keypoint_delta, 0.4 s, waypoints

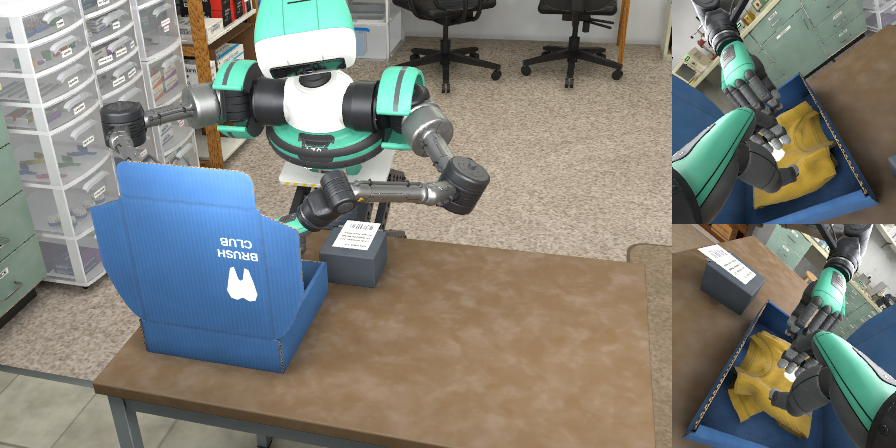R -273 824 1347, 14 99 -4, 93 -15 -34, 31, tips 15 24 124, 21 70 125, 4 70 126, -12 70 122, -27 72 110. L -153 825 1310, -14 99 3, 97 14 -22, 30, tips 15 -24 124, 21 -69 125, 4 -70 125, -12 -70 122, -27 -72 109. Base. Camera 926, -3 49 87, 100 5 0

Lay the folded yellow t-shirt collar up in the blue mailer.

R498500494507500498491502498t500505500i500494500m500494500r500495500l500495500 L498500493495500503506502495t500495500i500504500m500505500r500505500l500505500 B500500500
